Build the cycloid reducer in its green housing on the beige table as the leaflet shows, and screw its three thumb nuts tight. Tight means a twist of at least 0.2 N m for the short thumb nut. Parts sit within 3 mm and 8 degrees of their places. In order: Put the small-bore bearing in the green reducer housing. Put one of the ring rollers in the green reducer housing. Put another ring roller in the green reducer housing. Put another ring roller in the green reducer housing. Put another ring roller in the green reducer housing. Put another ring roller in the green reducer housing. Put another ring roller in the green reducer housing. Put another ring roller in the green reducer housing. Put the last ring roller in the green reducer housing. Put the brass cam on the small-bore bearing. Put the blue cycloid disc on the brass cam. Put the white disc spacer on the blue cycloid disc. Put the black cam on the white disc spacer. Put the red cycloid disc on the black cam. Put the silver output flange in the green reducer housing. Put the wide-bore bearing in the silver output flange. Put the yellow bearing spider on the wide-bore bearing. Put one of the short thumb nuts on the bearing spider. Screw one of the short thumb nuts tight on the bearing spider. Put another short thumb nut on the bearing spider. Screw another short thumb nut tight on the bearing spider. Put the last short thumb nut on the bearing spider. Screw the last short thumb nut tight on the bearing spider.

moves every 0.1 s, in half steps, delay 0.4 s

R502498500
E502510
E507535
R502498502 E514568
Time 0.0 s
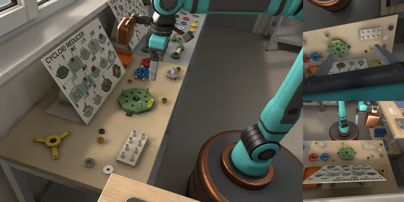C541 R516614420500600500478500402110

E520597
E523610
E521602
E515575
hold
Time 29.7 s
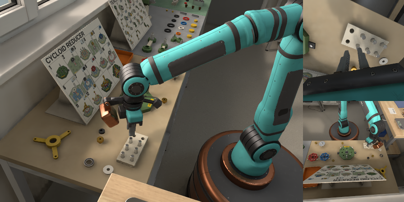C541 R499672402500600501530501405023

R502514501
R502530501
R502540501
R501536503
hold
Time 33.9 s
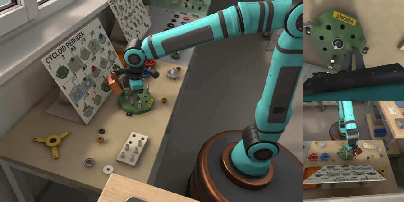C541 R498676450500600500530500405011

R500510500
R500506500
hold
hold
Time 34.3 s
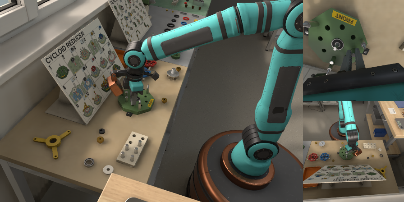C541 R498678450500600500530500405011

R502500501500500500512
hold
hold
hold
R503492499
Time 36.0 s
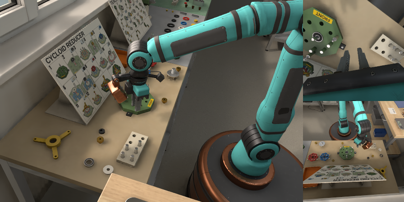C541 R502666427500600501545501411023

R518528415497490501500
R513524438
R508516463
hold
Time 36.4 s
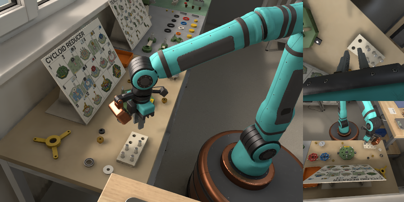C541 R506669406500600501558501419023

hold
R503498500500500500500
hold
hold
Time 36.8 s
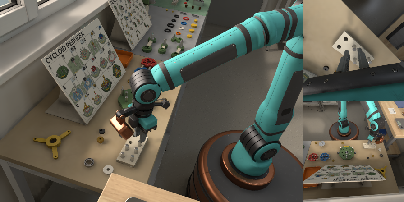C541 R507673396500600500561500420023

R503516502
R503532502
R503540502
R503536502
R503522502
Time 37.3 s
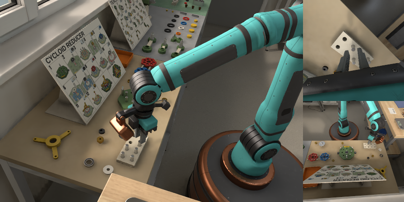C541 R508673395500600500561500420023

hold
hold
R502498501500500500477
hold
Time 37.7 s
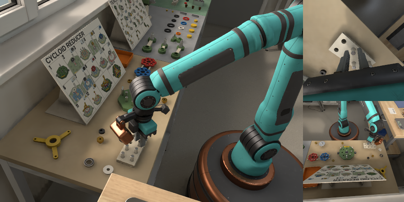C541 R508679395500600500561500420023

hold
hold
hold
hold
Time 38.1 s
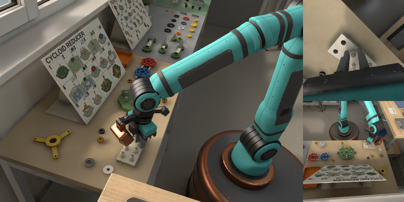C541 R508681395500600500561500420017

R502476501
R503458502
R511448508
R524452518
R547460541500498500500
R565466563500496500500
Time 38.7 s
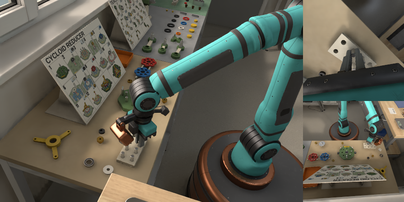C541 R508679395500600500561500420011

R577472587500492500500
R576478604500490500500
R559484621500488500500
R538488630500488500500
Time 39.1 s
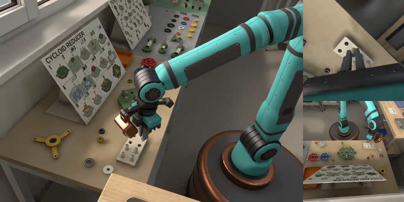C541 R512672399500600500561500421011

R510494634501486498500
R483500634503486500500
R455508627503486500500
R437514619503488500500
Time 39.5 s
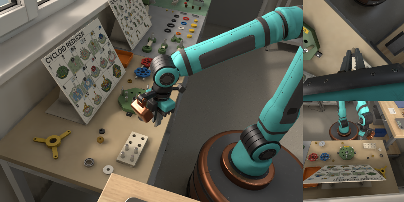C541 R523669416500600499565500424011

R427518599503490500500
R427524580
R441526554501496501500
R456528535
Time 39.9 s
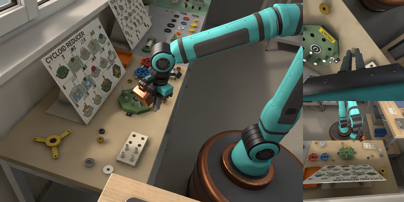C541 R520669436500600499571499429011

R475520518
hold
hold
hold
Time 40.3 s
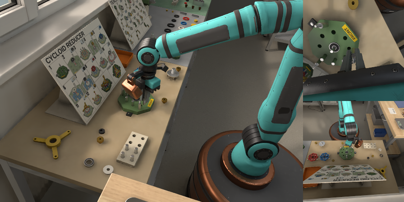C541 R509673449500600500573500432011

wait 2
R501500501
R500504500
R500506500
R501510499
R503510500
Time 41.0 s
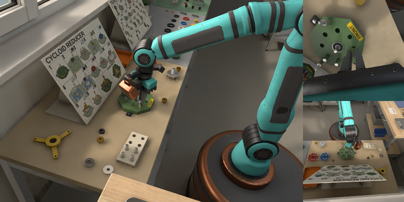C541 R507676451500600500574500432011

R503512500
R500514500
R500512500
hold
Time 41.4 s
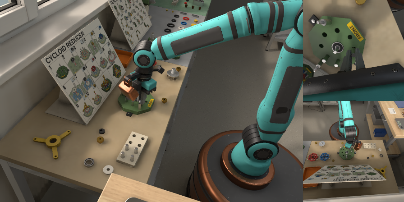C541 R507677451500600500574500432011

hold
hold
R500498500500500500512
hold
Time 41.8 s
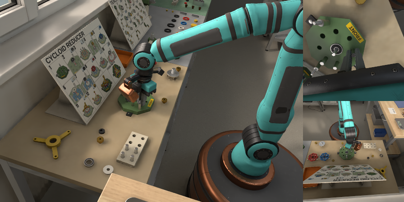C541 R507679451501600500574500432011

hold
hold
R501484499
R502462496
R499436482500498500500
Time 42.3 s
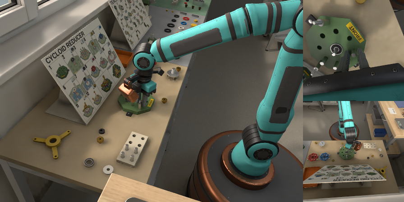C541 R507679451500600500574500432023

R495416459500496500500
R489414429500492500500
R483428402500490500500
R481454383500488500500
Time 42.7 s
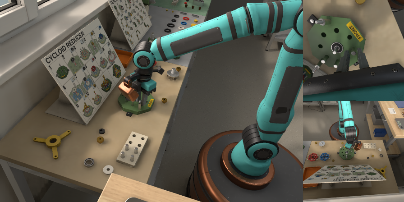C541 R507676450500600500574500432023

R480478369500488500500
R480498366498488501500
R478512364498488501500
R480522366498488501500
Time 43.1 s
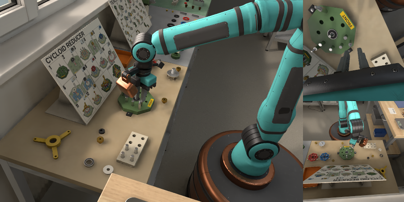C541 R505664439500600500576500435023

R478530367497488500500
R481536375497490500500
R481540386497492500500
R488538407
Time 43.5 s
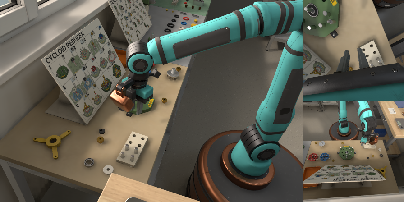C541 R501663417500600501581500441023

R489534428498496501500
R494526454
hold
R501506490
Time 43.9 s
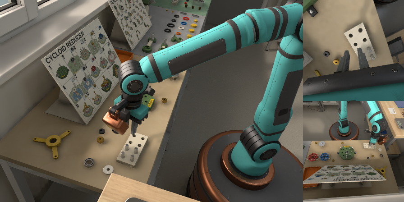C541 R498668400500600500583500445023

hold
R503498501500500500500
hold
R501500502
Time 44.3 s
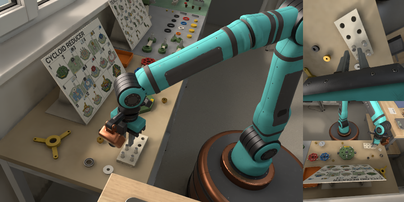C541 R496673390500600500584500446023

R503514501
R503530501
R503538501
R501536502
R501522502
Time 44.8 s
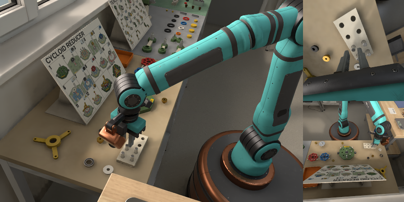C541 R496674390500600500584500446023

hold
hold
R503498501500500500477
hold
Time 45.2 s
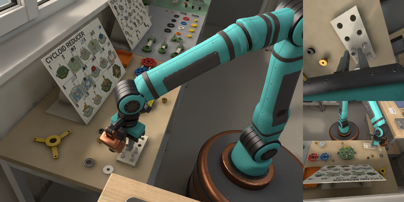C541 R496680390500600500584500446023

hold
hold
hold
hold
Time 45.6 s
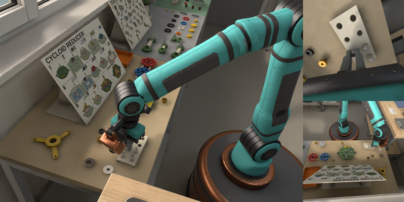C541 R496681390500600500584500446011

R501474502
R503450505
R507432522
R512426545
R519432578
R527442606
R534452628
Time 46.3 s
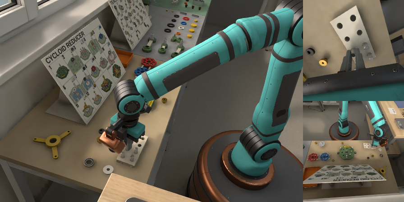C541 R496678390500600500584500446011

R535462637
R535470641
R536480643
R537490645
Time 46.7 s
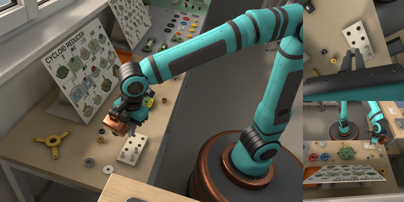C541 R499667400500600500584500446011

R537500645
R535512641
R535528637
R530544618
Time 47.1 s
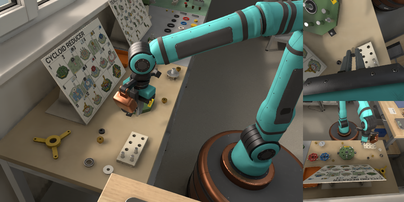C541 R504662422500600499584500446011

R525558595
R516560563
R509554537
R505536516
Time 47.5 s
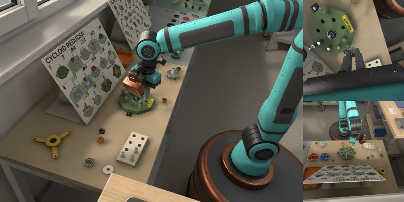C541 R510664444500600499584499446011

R503518505
hold
hold
hold
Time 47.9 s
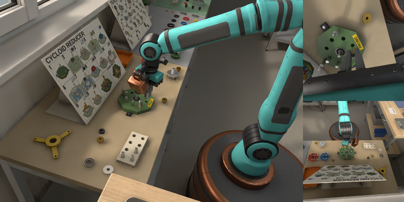C541 R513673457500600500584500446011

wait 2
R500500500
R500504500
R500508500
R502512499
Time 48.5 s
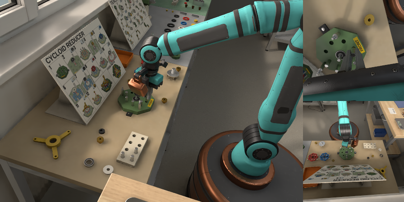C541 R513676458500600500584500446011

R502512499
R502512499
R500512500
hold
R500502500
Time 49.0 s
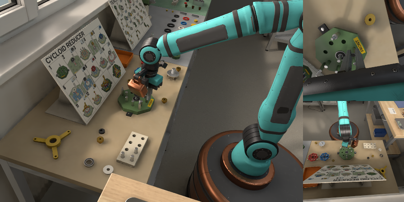C541 R513677458500600500584500446011

hold
hold
R500498500501500502512
hold
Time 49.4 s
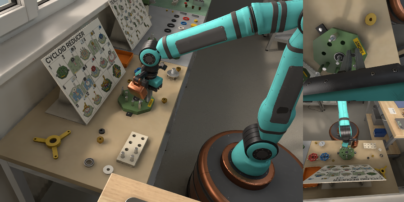C541 R513679458501600500584500446011

hold
R503498501
R503486498
R501464494
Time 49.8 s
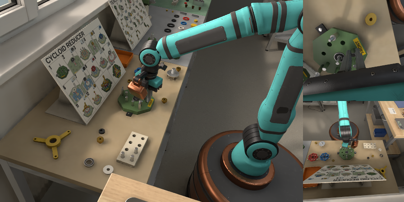C541 R513679458500600500584500446022

R499438479
R496418457
R495418429
R491430404
R488450384
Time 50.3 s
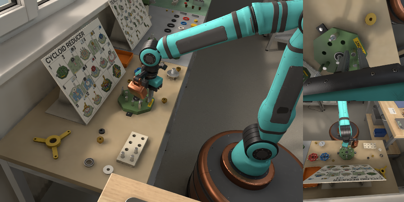C541 R513678457500600500584500446023

R488470373
R487488368497500499500
R488502365
R486512367
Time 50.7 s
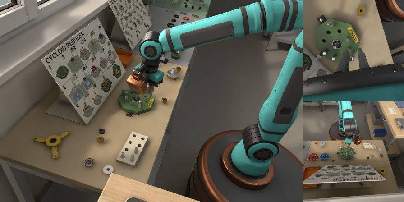C541 R512665448500600501584501446023

R486520367
R487526368
R487532368
R488534377
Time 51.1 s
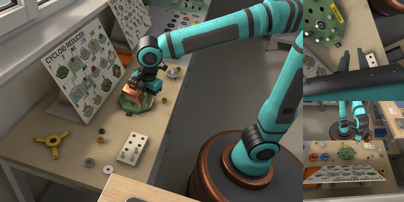C541 R509662428500600501584500446023

R490536388
R491534408
R495530429
R496524453
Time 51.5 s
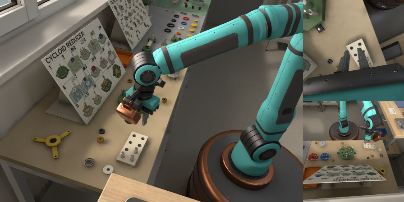C541 R507666406500600501584500446023

hold
hold
hold
hold
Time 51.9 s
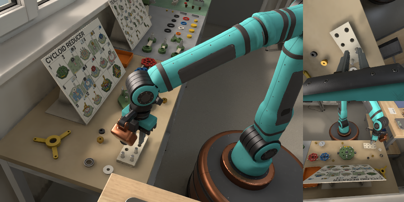C541 R505672390500600501584500446023

R503514501
R503530501
R503540501
R503536501
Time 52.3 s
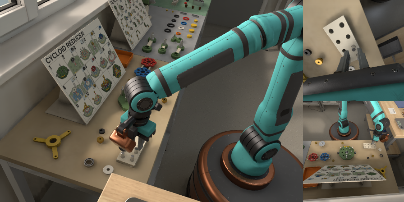C541 R505674387500600500584500446023

R503522501
hold
R501500502
R501498502500500500477
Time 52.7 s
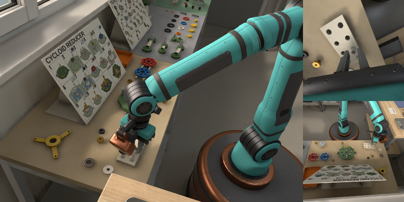C541 R505678387500600500584500446023

hold
hold
hold
hold
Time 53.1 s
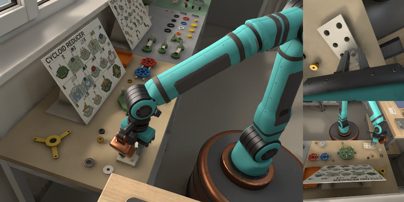C541 R505681387500600500584500446023

hold
R503476501
R502456503
R504442517
R505444535
R508452568
R510456598
